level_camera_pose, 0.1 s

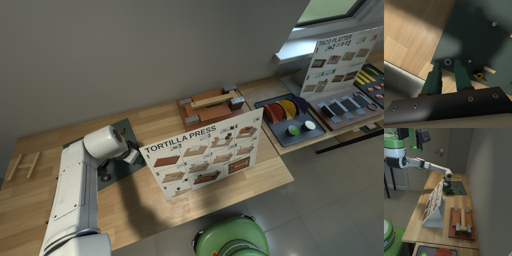R -251 575 135, 0 100 0, -91 0 42, 28. Base. Head -17 63. Camera 619, 0 89 45, 100 0 0
R437644284500600500409500542028 B500500500 E500500

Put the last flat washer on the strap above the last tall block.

R437647284500600500409500541028 E501500
